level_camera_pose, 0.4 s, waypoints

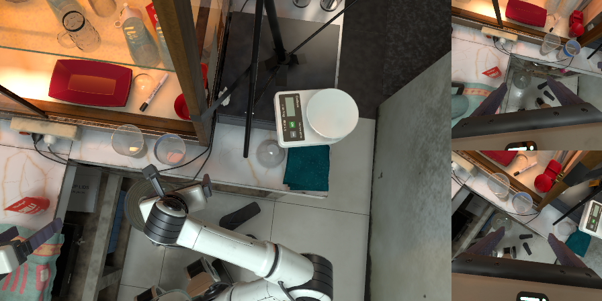R -110 861 87, -1 94 34, 96 -9 27, 119. L -452 839 -13, 12 90 42, 96 -21 16, 110. Camera 1136, 0 98 20, 100 0 0
R473715272499594534596491527119 L387710247512590542596479516110

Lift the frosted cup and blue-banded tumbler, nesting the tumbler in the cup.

R466724278502584554599491510119 L386723263524574563597478489110
